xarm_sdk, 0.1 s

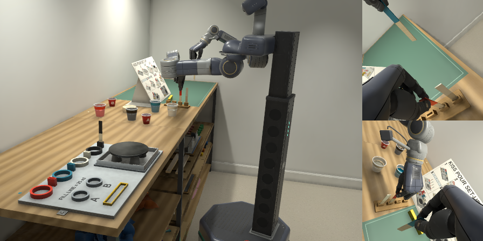R 486 -223 265, 3 5 -100, 56 83 6, 0, tips 15 41 125, 16 54 126, 6 44 69, -10 41 61, -21 40 55. L 513 -90 119, 0 0 -100, -17 99 0, 0, tips 15 -39 124, 17 -52 126, 7 -44 71, -9 -40 63, -21 -39 57. Base. Camera -474 1727 538, 45 -84 -29, -87 -48 4
right.set_servo_cartesian([486.1, -222.9, 265.2, 176.4, 0.0, 146.2])
right.set_gripper_position(0)
right.move_thumb(14.9, 40.7, 124.9)
right.move_index(16.3, 53.6, 126.0)
right.move_middle(6.0, 43.7, 69.1)
right.move_ring(-9.8, 40.5, 61.1)
right.move_little(-21.4, 40.1, 55.5)
left.set_servo_cartesian([513.3, -89.6, 118.5, 179.8, 0.0, -170.2])
left.set_gripper_position(0)
left.move_thumb(15.0, -39.3, 124.3)
left.move_index(16.6, -52.4, 125.7)
left.move_middle(6.5, -43.8, 70.8)
left.move_ring(-9.4, -40.2, 62.8)
left.move_little(-21.1, -39.2, 57.0)
base.move(0.0, 0.0, 0.0)

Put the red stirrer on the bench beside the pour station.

right.move_thumb(15.7, 46.7, 123.1)
right.move_index(17.3, 47.5, 124.1)
right.move_middle(6.0, 43.7, 69.4)
right.move_ring(-9.9, 40.6, 61.5)
right.move_little(-21.1, 40.2, 55.5)
left.set_servo_cartesian([513.0, -89.0, 123.8, 179.8, 0.0, -170.2])
left.move_thumb(15.8, -43.8, 122.9)
left.move_index(17.4, -47.7, 124.1)
left.move_middle(6.5, -43.8, 69.6)
left.move_ring(-10.0, -40.7, 62.0)
left.move_little(-21.0, -39.1, 56.2)
base.move(0.0, 0.1, 0.0)
